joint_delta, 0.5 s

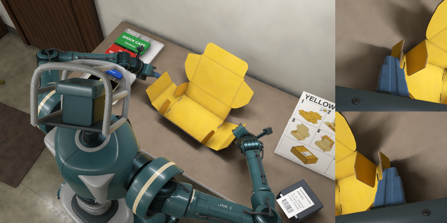R joints 64 65 -86 105 67 -31 -124, 528 -239 97, 56 41 -72, 0 -87 -50, 0. L joints 56 62 -75 106 63 -36 -123, 528 221 97, 55 -41 -73, 1 -87 50, 0. Torso joints 383. Base. Camera -171 -498 1366, 39 37 -84, 65 -76 -4

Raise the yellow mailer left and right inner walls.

R527401529562360370692501 L535391517553383365660501 B500500500
